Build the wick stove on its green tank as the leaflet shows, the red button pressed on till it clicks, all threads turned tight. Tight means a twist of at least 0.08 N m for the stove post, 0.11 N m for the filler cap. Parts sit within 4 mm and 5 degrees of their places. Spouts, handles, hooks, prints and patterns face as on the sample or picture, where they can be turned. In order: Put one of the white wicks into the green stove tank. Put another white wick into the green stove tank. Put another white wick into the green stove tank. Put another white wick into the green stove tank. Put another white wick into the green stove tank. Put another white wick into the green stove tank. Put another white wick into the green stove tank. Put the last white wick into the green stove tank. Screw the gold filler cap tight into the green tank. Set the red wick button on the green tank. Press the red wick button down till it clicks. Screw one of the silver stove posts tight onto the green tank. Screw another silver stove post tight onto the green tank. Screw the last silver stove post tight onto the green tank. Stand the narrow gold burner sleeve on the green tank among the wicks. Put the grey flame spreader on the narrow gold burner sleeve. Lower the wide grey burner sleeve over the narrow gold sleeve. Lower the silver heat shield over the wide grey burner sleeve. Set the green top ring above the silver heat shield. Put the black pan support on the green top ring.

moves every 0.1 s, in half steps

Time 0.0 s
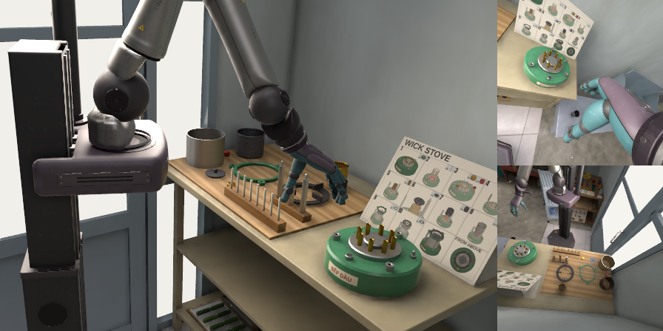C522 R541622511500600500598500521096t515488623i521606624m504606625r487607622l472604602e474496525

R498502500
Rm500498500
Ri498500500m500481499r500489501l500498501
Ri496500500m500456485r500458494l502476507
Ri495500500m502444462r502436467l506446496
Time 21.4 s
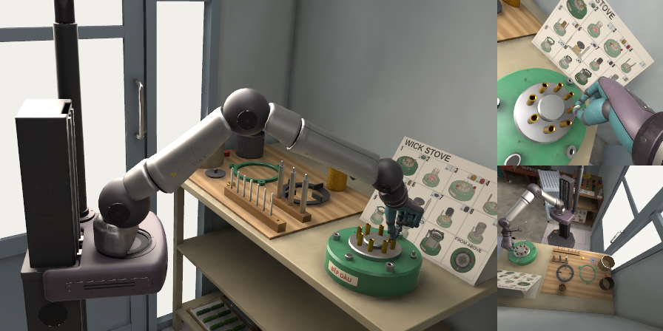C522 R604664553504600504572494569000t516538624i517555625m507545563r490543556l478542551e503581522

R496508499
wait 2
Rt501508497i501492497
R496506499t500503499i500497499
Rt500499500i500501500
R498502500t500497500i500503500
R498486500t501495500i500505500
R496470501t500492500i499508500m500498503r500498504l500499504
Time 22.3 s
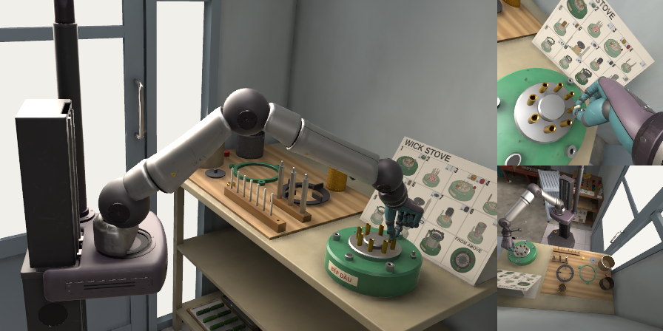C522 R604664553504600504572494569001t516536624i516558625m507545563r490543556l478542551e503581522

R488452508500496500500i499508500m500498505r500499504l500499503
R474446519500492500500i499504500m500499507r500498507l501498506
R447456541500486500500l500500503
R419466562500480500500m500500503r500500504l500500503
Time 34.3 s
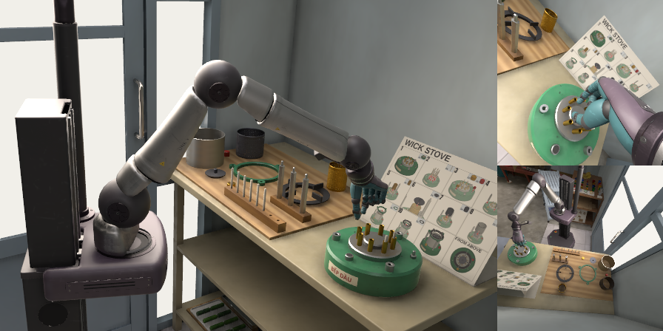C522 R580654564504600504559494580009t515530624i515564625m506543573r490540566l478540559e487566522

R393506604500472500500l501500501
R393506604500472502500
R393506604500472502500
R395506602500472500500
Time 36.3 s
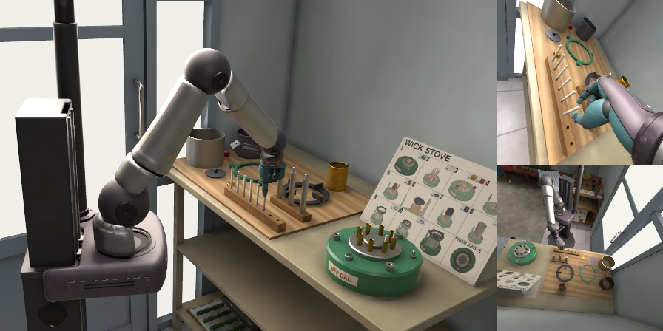C522 R523668621501600506510494599009t515530624i515564625m506543574r490541566l478539559e481564536

hold
hold
hold
hold
R501500496
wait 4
Rt500504500i500495500
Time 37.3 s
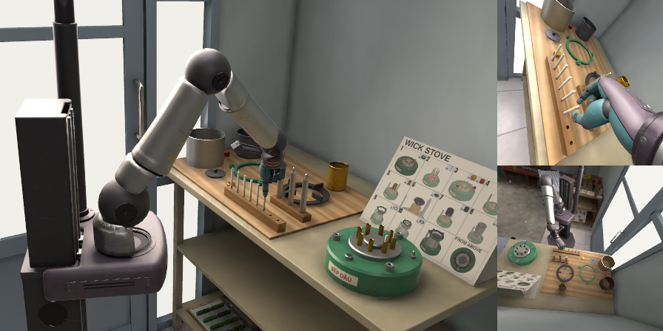C522 R524668621501600506510494599009t515530624i515564625m506543574r490541566l478539559e482564536

hold
Rt500504500i500495500
Rt500504500i501494500
Rt500504500i501495500
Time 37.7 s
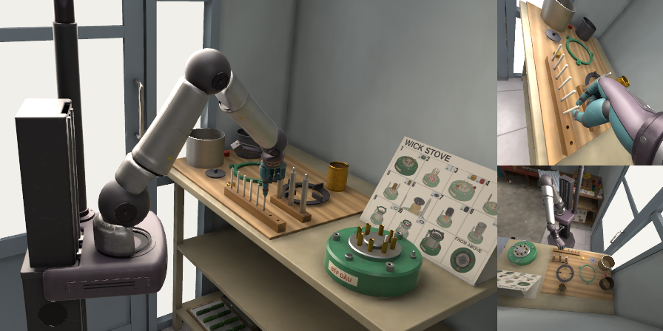C522 R524668621501600506510494599002t515534624i516559626m506543574r490541566l478539559e482564536

Rt500504500i501494500
Rt500504500i501494500
Rt500501499i500497499
Rt500501499m500500499r500500499l501500499
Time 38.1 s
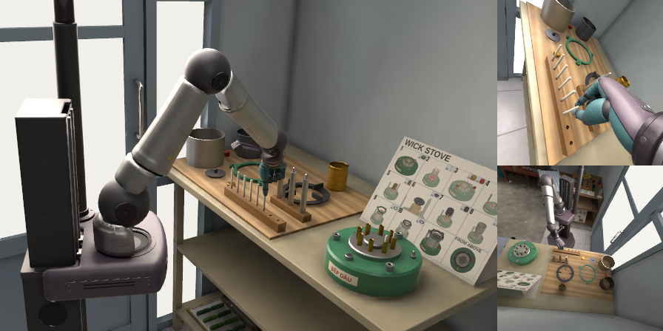C522 R524668621501600506510494599000t515536625i517554626m506543574r490541566l478539559e481564536

Ri500500499m500500498
Ri500501499r500500498
Ri500502499l500501499
hold
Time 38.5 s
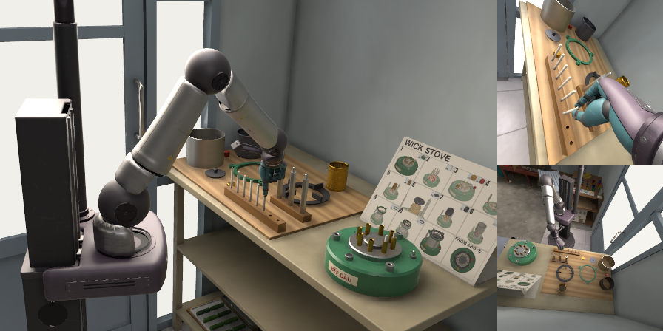C522 R524668621501600506510494599000t515534625i517552626m506543572r490541565l479539559e482564536

hold
R498484498t501505499i500499499
R498464498t501508498i501493498m500500498r500500499l500500499
R501442496500502500500t502512496i502488496m500500497r500500497l500500498
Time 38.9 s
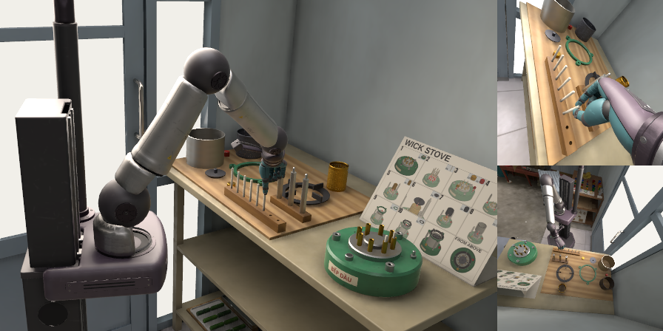C522 R524667621501600506510494599000t515537624i516555625m506543572r490541564l478540558e480563536

R505430493500504500500i502487495m500500497
R527428477500508500500t501511496m500500497r500500497l501501498
R553432459500514500500m500500497r500500497l501501498
R581440438500518500500i502489496m500500497l501501498
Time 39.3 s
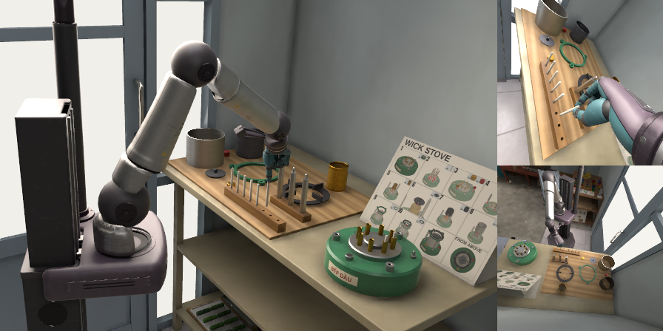C522 R527656618501600506514494599000t515537624i516554625m506544568r490541560l479540555e474560534

R600450425500522500500m500500497r500501497l500501498e492494486
R612458415500524500500
R616464412500524500500m500500497r500501498l500500498
R619468409500524500500
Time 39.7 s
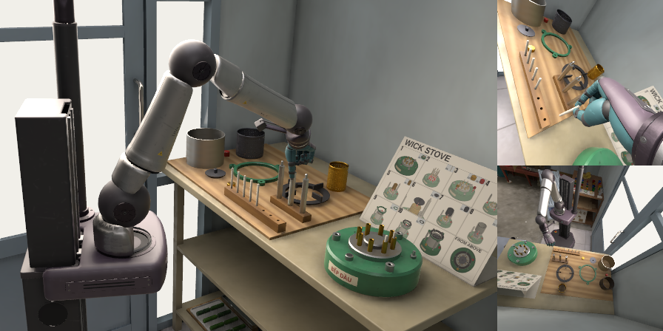C522 R541649608501600506525494597000t515537624i517554625m506544565r490541558l478541553e474559532

R619470409500524500500
R619470409500526500500m500501499r500501499l500501499
R619470411500526500500
R619470411500526498500
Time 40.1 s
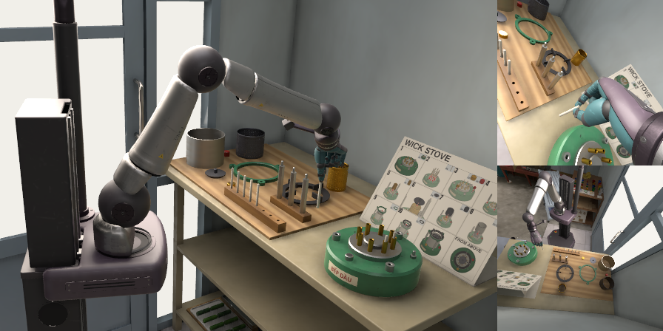C522 R560644594502600505537494593000t515537624i517554625m506544563r490542557l478542551e479562529

R619470409500524498500
R619470411500524498500
R619470411500524500500
R619474411500526500500
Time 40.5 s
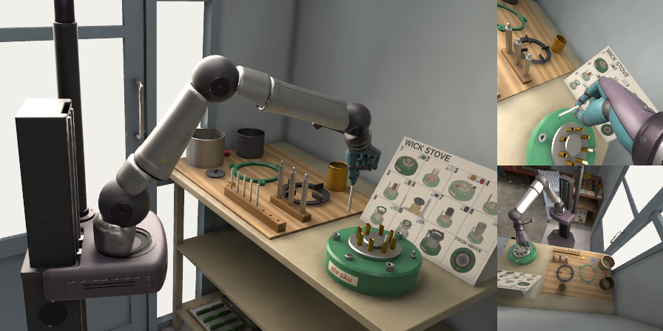C522 R582638579503600505551494586000t515537624i517554625m506545563r490542556l478542551e487567528

R619478411500526500500
R609490417500524500500
R595502429500520498500
R567514448498516498500
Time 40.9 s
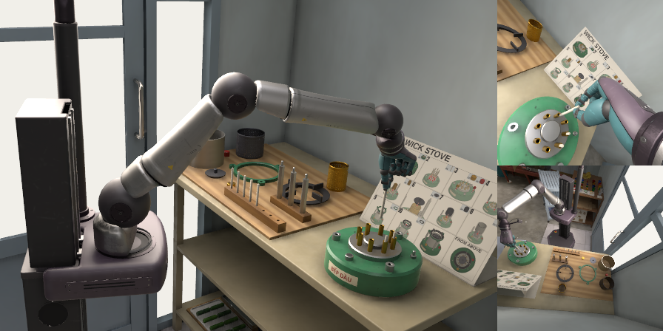C522 R600636566503600505562494578000t515537624i517554625m506545563r490542556l478542551e498575526

R541520467
R517518483
R505514493
R500510498500502500500
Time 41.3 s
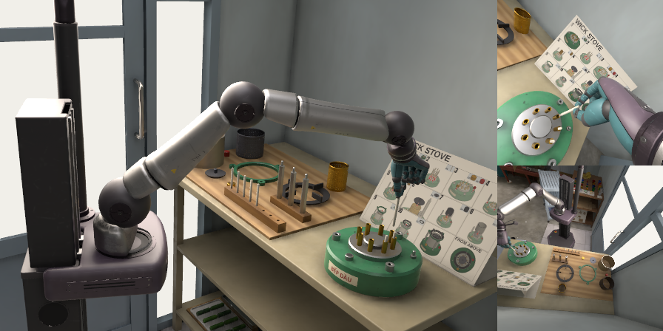C522 R606638562504600504565494576000t515537624i517554625m506545563r490542556l478542551e501578526

R498508500
hold
hold
hold
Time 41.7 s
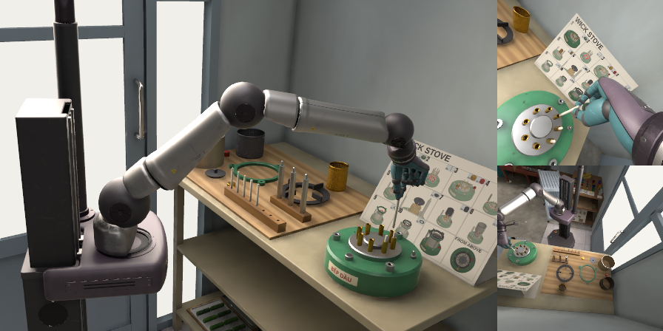C522 R606639562504600504566494575000t515537624i517554625m506545563r490542556l478542551e501578526

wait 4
R496500499
hold
hold
R498500500
hold
hold
R498508500
R498516500
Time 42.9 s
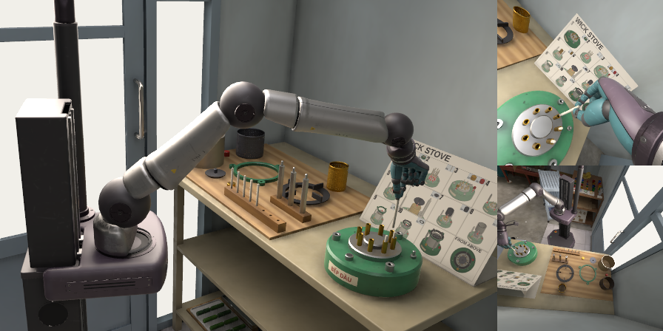C522 R606640562504600504566494575000t515537624i517554625m506545563r490542556l478542551e501578526

R498524500
R498528500
hold
hold
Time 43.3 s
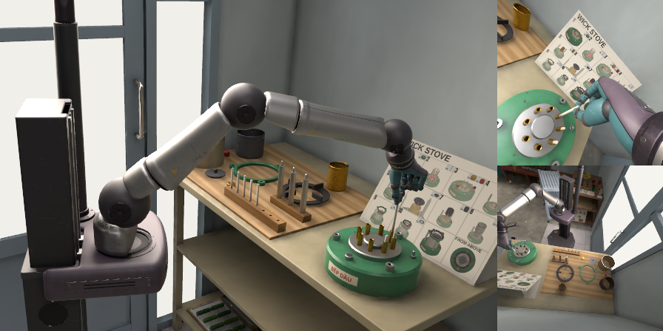C522 R606643562504600504566494575000t515538624i517554625m506545563r490542556l478542551e502579526

R498506498
hold
R498504498
hold
R498510498
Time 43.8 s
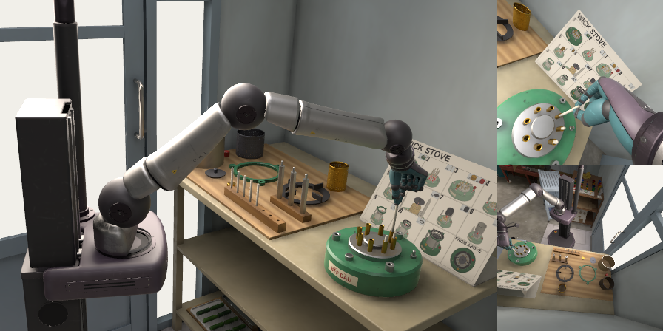C522 R606643562504600504566494575000t515538623i517554625m506545563r490542556l478542551e502579525

R500522498
R500538498
R500556498
R500570498
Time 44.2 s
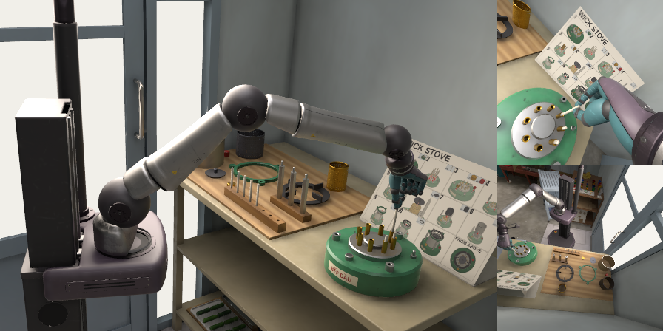C522 R606647562504600504566494575000t515538623i517554625m506545563r490542556l478542551e503580525

R498580498t503511497r500501499e518520499
R498580498e516522499
R498572498e516520499
R498560500e515518499
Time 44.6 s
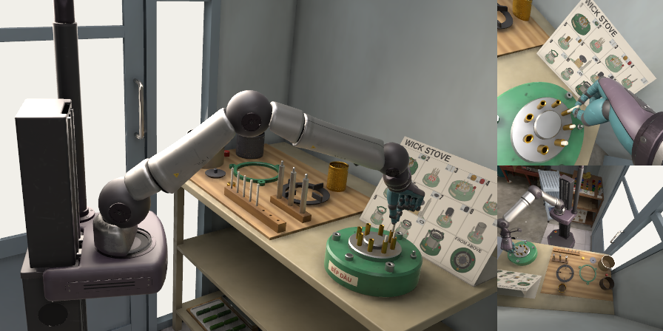C522 R606658562504600504566494575000t516537624i517554625m506545563r490543556l478542551e505583525

R498546500e511514498
R498534500e508510500
hold
hold
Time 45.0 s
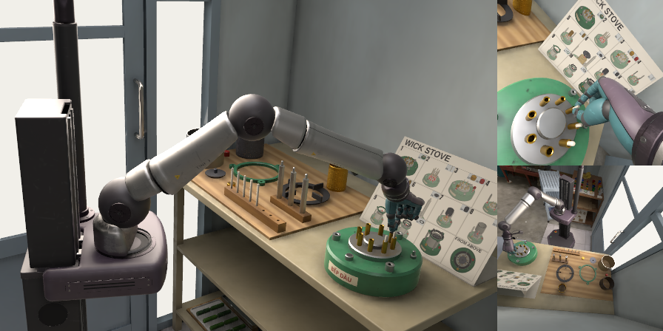C522 R606664562504600504566494575000t516537624i517553625m506545563r490543556l478542551e506584525

hold
R498506500t500509497i501492497
Rt500503499i500497499
R498504500t500499500i500501500
R498500500t500497500i500503500
R498486500t500495500i499505500
R496468499t500493500i499510500m500500502r500498504l501498503
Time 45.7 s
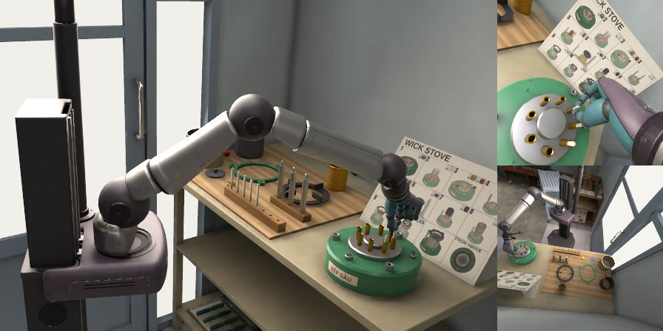C522 R606664562504600504566495575001t516534624i516556625m506545563r490543556l478542551e506584525

R488452508502496500500t499493500i499508500m500499507l500499503
R472446519502492500500t499498500m500499505r500498507l501498505
R443454540500488500500m500498505r500500504l500499503
R415468561500482500500m500499504r500500502
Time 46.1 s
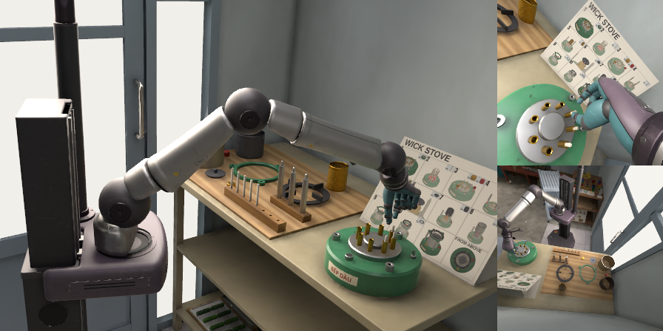C522 R603656564503600505563494577010t515529624i515564625m507543569r490541562l479540556e503580525

R394482577500480500500m500499504r500500502l500500502
R382492587500478500500
R378500593500476500500m500501502
R376504592500476500500r500500502l500500502
